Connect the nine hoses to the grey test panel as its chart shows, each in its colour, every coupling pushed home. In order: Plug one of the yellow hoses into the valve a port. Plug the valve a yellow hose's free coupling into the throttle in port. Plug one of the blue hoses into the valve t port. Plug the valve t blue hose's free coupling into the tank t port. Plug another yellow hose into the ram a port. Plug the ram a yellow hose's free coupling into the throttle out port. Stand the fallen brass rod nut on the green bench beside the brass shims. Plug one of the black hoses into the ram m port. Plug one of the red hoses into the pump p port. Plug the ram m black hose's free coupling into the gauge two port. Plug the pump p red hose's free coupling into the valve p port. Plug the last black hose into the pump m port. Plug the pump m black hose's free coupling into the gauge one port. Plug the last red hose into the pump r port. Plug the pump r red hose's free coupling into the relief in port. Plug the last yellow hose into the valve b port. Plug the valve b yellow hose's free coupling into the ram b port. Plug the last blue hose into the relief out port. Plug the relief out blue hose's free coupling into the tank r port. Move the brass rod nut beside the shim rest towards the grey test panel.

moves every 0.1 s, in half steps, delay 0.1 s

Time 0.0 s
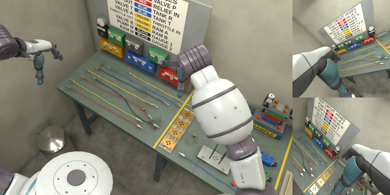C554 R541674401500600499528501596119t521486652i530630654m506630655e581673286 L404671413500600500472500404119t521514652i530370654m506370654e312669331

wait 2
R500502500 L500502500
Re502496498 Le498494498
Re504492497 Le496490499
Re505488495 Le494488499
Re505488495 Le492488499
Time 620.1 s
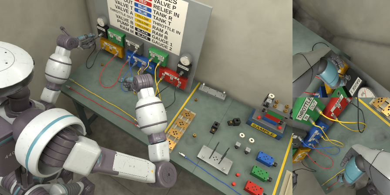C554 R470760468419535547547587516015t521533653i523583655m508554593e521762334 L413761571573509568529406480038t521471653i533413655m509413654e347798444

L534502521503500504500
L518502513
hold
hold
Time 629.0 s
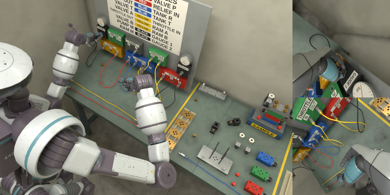C554 R470760468419535547547587516015t521533653i523583655m508554593e521762334 L423761579573509568528405483000t522450653i536423655m509443652e356794450

hold
hold
L511502517
L508502513
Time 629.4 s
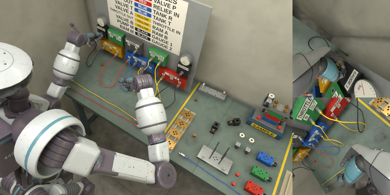C554 R470760468419535547547587516015t521533653i523583655m508554593e521762334 L423761579572511569534408479000t522450653i535423655m509443651e355794450

L506502509
L505502505
L505502505
hold
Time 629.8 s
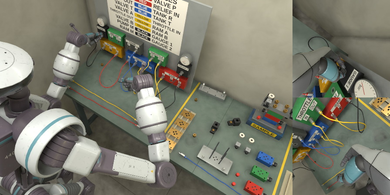C554 R470760468419535547547587516015t521533653i523583655m508554593e521762334 L423761579572511568534408479000t523450653i536423655m509443652e355794450

hold
L500502502500500500500
hold
hold
hold
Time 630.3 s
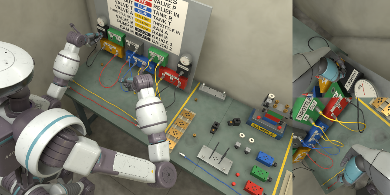C554 R470760468419535547547587516015t521533653i523583655m508554593e521762334 L423761579572510568534408478000t523450653i536423655m509443652e355794450

L500500500500500500500
hold
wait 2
L501500504500502500500t503467485m497510495
L501502506t501481492i496512496m499501498
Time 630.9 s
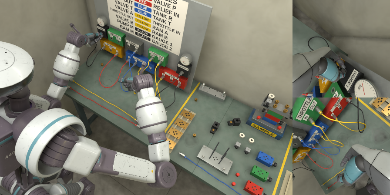C554 R470760468419535547546587516015t521533653i523583655m508554593e521762334 L423761578572510568534408478000t523450653i536423655m509443652e355794449

Lt499505499i498499499m501485502
Lt498520500i499492499m500472503
L503502504t499523500i499491499m500472503
Lt499518501i499491500m499476501
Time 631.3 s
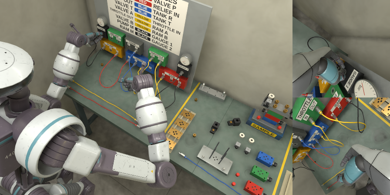C554 R470760468419535547547587516015t521533653i523583655m508554593e521762334 L423761579573510568533408478019t522461653i534419654m510424654e355794450

Lt500506500i499492501m499490500
L500500498i500494501m500499500
L486498488t500499500
L470496478i500500501m500503500
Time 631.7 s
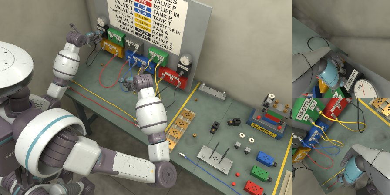C554 R470760468419535547547587516015t521533653i523583655m508554593e521762334 L423761579573510568533408478041t521471653i533410654m509411654e355794450

L461494472502502498500i500503500
L461492472e469512483
L466494475e469510487
L473494482i500501500
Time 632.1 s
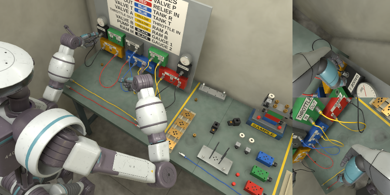C554 R470760468419535547546587516015t521533653i523583655m508554593e521762334 L415760573573509568532408477038t521471653i533412655m509413654e350797446

L484500490
L495500497
hold
hold
L502500500503500506500
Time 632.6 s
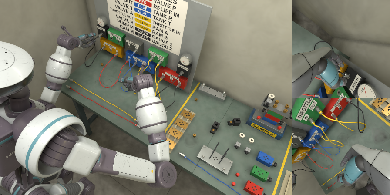C554 R470760468419535547547587516015t521533653i523583655m508554593e521762334 L412759571573509567532408477038t521471653i533413655m509413654e347798444

L504498501508500513500
L506498501511500517500
L508500501513500518500
L508500499513500520500
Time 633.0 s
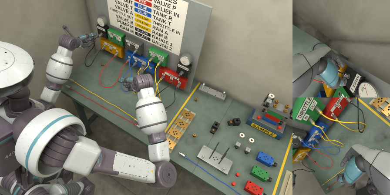C554 R470760468419535547547587516015t521533653i523583655m508554593e521762334 L413759571573512568539412473038t521471653i533413655m509413654e346798445

L508500499513500520500
L508500501513498518500e483498505
L508502501513500518500
L508500499513500518500
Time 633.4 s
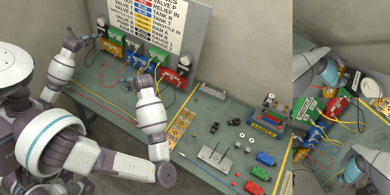C554 R470760468419535547547587516015t521533653i523583655m508554593e521762334 L415759571570516569552422465038t521471653i533413655m509413654e343797445

L508500499513500518500
L508500501513500518500
L511502502513500518500
L516504512508500511500
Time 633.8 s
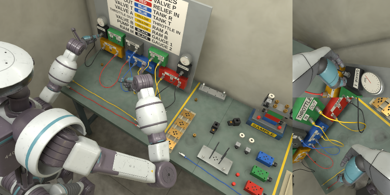C554 R470760468419535547547587516015t521533653i523583655m508554593e521762334 L416760571568518571561432459038t521471653i533413655m509413654e340797446

L521506519505500505500e510494515
L516504514e506494511
hold
L500498500
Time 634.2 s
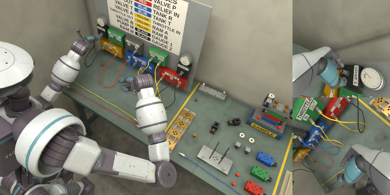C554 R470760468419535547547587516015t521533653i523583655m508554593e521762334 L420761574567520572566440455038t521471653i533413655m509413654e341796448

hold
Lt500499500i500502500m500501500
Lt500496500i500505500m500504500
hold
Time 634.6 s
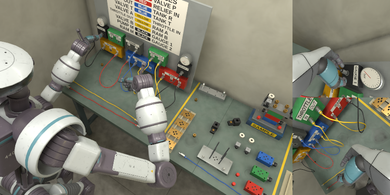C554 R470760468419535547547587516015t521533653i523583655m508554593e521762334 L420761574567519572566439455037t521471653i533414655m509413654e341796448

Lt500496500i500505500m500504500
Lt500496500i500505500m500504500
Li500505500m500504500
Lt500496500i500506500m500504500
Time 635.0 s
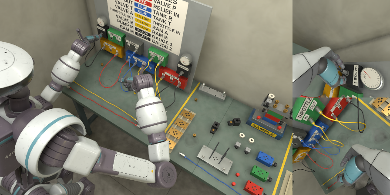C554 R470760468419535547547587516015t521533653i523583655m508554593e521762334 L420761574567519572566439455026t522466653i533420655m509419654e341796448

Lt500496500i500506500m500504500
Lt500496500i500506499m500504500
Lt500496500i500506499m500504500
Lt500496500i500506500m500504500
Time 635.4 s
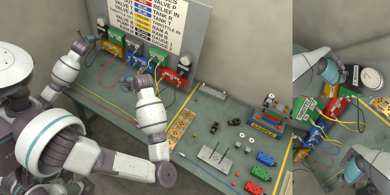C554 R470760468419535547547587516015t521533653i523583655m508554593e521762334 L420761574567519572566439455016t522461653i534427655m509423654e341796448

Lt500496500m500505500
Lt500496500i500505500m500499500
Lt500496500i500505500
Lt499496500
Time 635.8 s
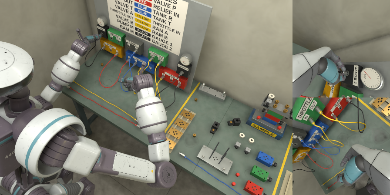C554 R470760468419535547547587516015t521533653i523583655m508554593e521762334 L420761574567519572566439455007t522456653i534432655m509426654e341796448

Lt499496500
Lt500496500
Lt500496500
Lt501496498i499505498m500502499
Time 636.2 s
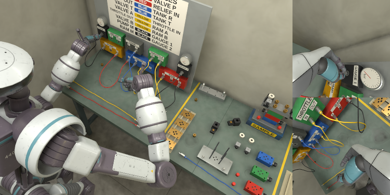C554 R470760468419535547547587516015t521533653i523583655m508554593e521762334 L420761574567519572566439455002t521452653i534434655m509424654e341796448

Lt501487495i498509496m500507497
Lt502485494i497510496m499508497
Lt502483493i497510496m499510496
Lt502480492i497511496m499511495
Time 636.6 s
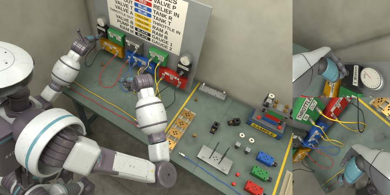C554 R470760468419535547547587516015t521533653i523583655m508554593e521762334 L420761574567519572566439455000t522449652i533438654m509425654e341796448

Lt503478491i497512495
L502500502
L503500504m500511495
L505500505t503477490i497512495m500512495
L505500505500500502500t504474488i496514494m499514494
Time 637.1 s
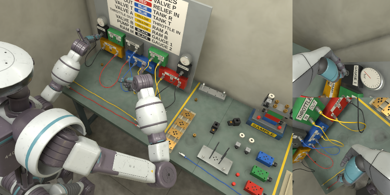C554 R470760468419535547547587516015t521533653i523583655m508554593e521762334 L420761574567520572566439455000t522448652i533438654m509425654e341796448

L507498505508500509500t504471486i495515493m499516492
L509498507513500518500t505470485i494516492m499517491
L509500507516500522500t505471486
L511504506513500520500i498518492m500519491e485496510
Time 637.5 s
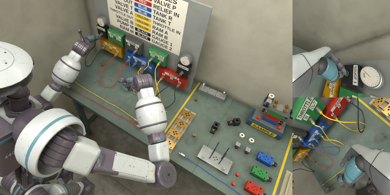C554 R470760468419535547547587516015t521533653i523583655m508554593e521762334 L420760574565521573570446453000t519446651i531438654m508424655e341796449

L515506506502502502500
L514506510489502483500
L514506512484502474500m498518492
L516506512483502472500e526498500
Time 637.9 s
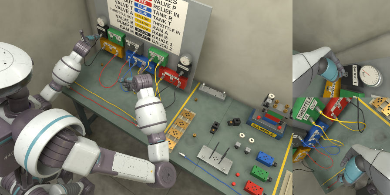C554 R469760468419535547547587516015t521533653i523583655m508554593e521762334 L419760575564522574572449453000t517444650i529439654m510424654e340795450

L518506513483502472500e525498502
L522506513486502478500
L526506512497502494500
L528506512510502513500
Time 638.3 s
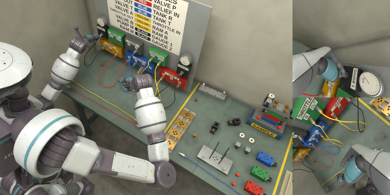C554 R469760468419535547547587516015t521533653i523583655m508554593e521762334 L418760576567519572562433459000t515444650i529439654m509425654e344795450

L531506513518502523500
L531508515518502521500
L529508520507502505500e504494510
L530510522496502488500t509477489i500515493m500516493e515494508
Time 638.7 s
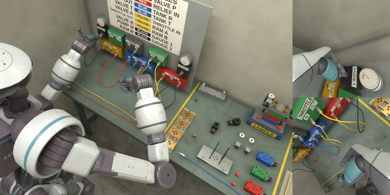C554 R469760468419535547547587516015t521533653i523583655m508554593e521762334 L419760575565522573570445454000t516443650i529439654m508424654e342795450

L528510522494502487500t509478490m500516494
hold
L530508522t509477489m499517494
Lt510476489i500516493
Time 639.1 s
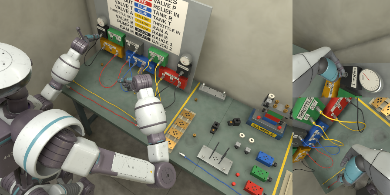C554 R469760467419535547547587516015t521533653i523583655m508554593e521762334 L419760575566521572567440456000t515443649i528439654m509424653e342795451

Lt510475488m499517493
L532508521509502509500i501517492m500518493
L534508521517502518500t511474487m500518493
L534508521520500521500t510475488
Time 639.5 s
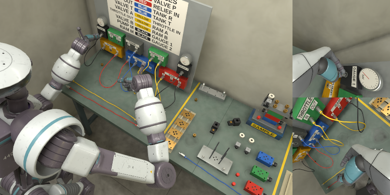C554 R469760467419535547547587516015t521533653i523583655m508554593e521762334 L419760575565523572570445454000t516442649i532443652m509423653e342795451

L530506525517500516500t508480491i497505498m499517494
L529508528506502499500t507485494i498500500m499515495e508494511
L525508532495502483500t506489496i498500500m500513496e518494509
L525510532488502474500t506494498i500500499m500511497e528494508
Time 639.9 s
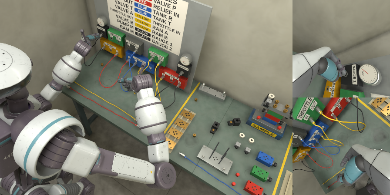C554 R469760467419535547547587516015t521533653i523583655m508554593e521762334 L420760575563524574574454452000t517441649i532446652m508422654e340795451

L526510534485502472500t506498500i500498500m500508498
L526510534485502472500t506502502i501496502m500506500
L528510534488500478500t507504503i501495503m500505501
L531510531501500494500
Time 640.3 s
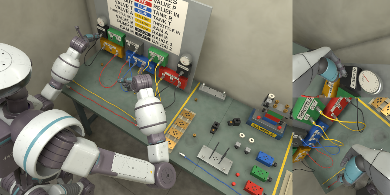C554 R469759467419535547547587516015t521533653i523583655m508554593e521762334 L419760576568520571563434459000t515443649i532443652m509423653e343795451

L533508531512500510500
L533508531512500512500
Le508492515
hold
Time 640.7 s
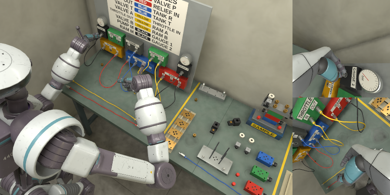C554 R469759467419535547547587516015t521533653i523583655m508554593e521762334 L419759576566522571567439456000t515443650i533441654m509423653e343795451

hold
L526510524
L521510517504500497500
L518510509
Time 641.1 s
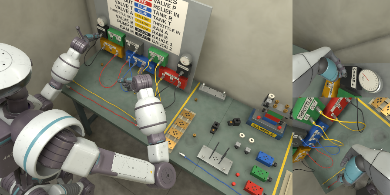C554 R469759467419535547547587516015t521533653i523583655m508554593e521762334 L419759576567522571567439456000t516443650i533441654m509424654e342795451

L513510504m500504500
L513508504
Lt504502501i500501499
Lt504501501i500502499m500505499
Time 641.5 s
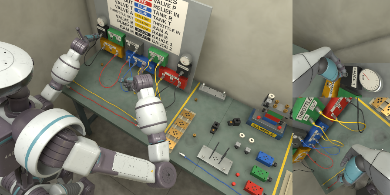C554 R470760468419535547547587516015t521533653i523583655m508554593e521762334 L419760575567520572566440456000t518443650i533440654m509424655e342796450

Lt504500500m500505498
L502502502500500500500t504499500i499503499m500506498
Lt504498500
Lt504497499i499503499m499507498
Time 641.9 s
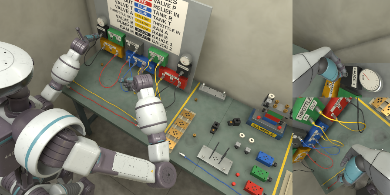C554 R470760468419535547547587516015t521533653i523583655m508554593e521762334 L419760575566520572566440456000t519444650i533440654m509425654e342796449

Lt504496499i499504499
L500500500t504495498
Lt504494498i498504498m499507497
Lt504493498i498505498
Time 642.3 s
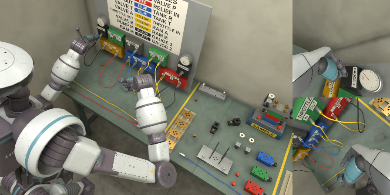C554 R470760468419535547547587516015t521533653i523583655m508554593e521762334 L418760575566520572566440456000t518443650i534441654m509426655e342796449

Lt504493497m500507497
L500500500t504492497i499505498
Lt504492496m500508496
Lt504491496i499505498
Lt503491495m499509496
Lt503490495
L504502501t503492496i500502499m499508496
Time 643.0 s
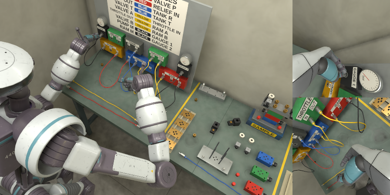C554 R470760468419535547547587516015t521533653i523583655m508554593e521762334 L418760575566520572566440456000t518443649i534442653m509426654e342796449

L511506504t502506500i502490502m500500498
L513508506t501522503i503476503m500491500
Lt501529504i503470503m500487501
Lt500527503i501480500m500488501
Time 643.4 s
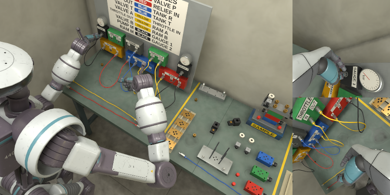C554 R470760468419535547547587516015t521533653i523583655m508554593e521762334 L420760575566520572566440456011t519455651i536427656m509422654e343796449

Lt501513501i499491499
Lt501503500i498498499
Lt501498500
L495498493
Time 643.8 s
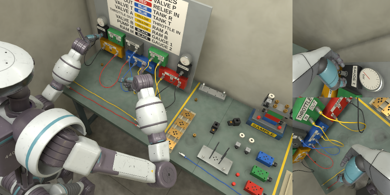C554 R470760468419535547547587516015t521533653i523583655m508554593e521762334 L420761576566520572566440456041t520473653i535413655m509413654e343796449

L482494479502500498500i499500500
L475492470
L475492472t501499501e473508486
L483492482500502500500e479502495
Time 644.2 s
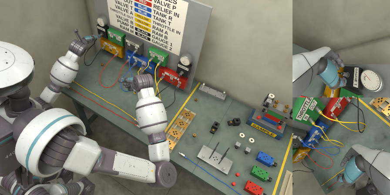C554 R470760468419535547546587516015t521533653i523583655m508554593e521762334 L416759571567519572566439455039t520472653i534413655m509413654e341797446

L493496493m500501500e489500498
hold
hold
hold
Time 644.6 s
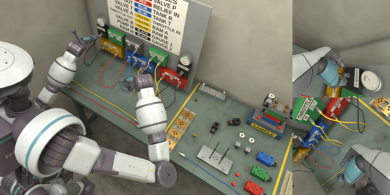C554 R470760468419535547547587516015t521533653i523583655m508554593e521762334 L415758569567519572565439455038t521471653i534413655m509413654e338797445

L502502502497500494500
L503504506492500489500
L505504507488500486500
L506504509487498484500
